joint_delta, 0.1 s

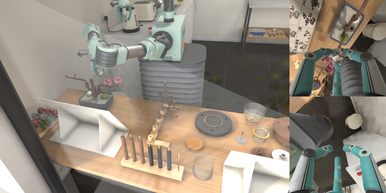R joints 141 35 -103 107 -85 117 -83, 364 -153 1181, 0 0 -100, 40 -92 0, 33, tips 0 -24 146, 21 12 146, -21 12 146. L joints 116 63 -100 121 -114 117 -19, 399 314 1008, 3 1 -100, 79 -61 2, 34, tips 0 25 147, 21 -12 146, -22 -13 146. Torso joints 305. Base. Camera -189 1320 1577, 25 -78 -57, -97 -25 -8

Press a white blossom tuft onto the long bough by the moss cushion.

R500500500500500500500501t500500500i500500500m500500500 L489481531551516495591485t500481492i480512490m522515488 B500500500
